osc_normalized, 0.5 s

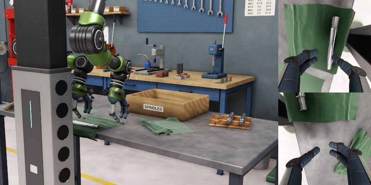R 161 -193 70, 26 1 -97, 96 4 26, 24, tips 0 -21 145, 12 20 147, -12 20 146. L 127 14 68, 24 2 -97, -97 -5 -24, 36, tips 0 27 145, 12 -25 146, -12 -26 147. Base. Camera -1036 -1194 458, 79 59 -17, 60 -80 0

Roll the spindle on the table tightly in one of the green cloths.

[0.263, 0.134, -0.021, 0.002, 0.015, -0.017, 0.62, 0.000, 0.000, 0.000, 0.000, 0.000, 0.000, 0.000, 0.000, 0.000, -0.026, -0.029, -0.052, 0.001, 0.086, 0.000, 0.43, 0.000, 0.000, 0.000, 0.000, 0.000, 0.000, 0.000, 0.000, 0.000, 0.000, 0.000, 0.000]
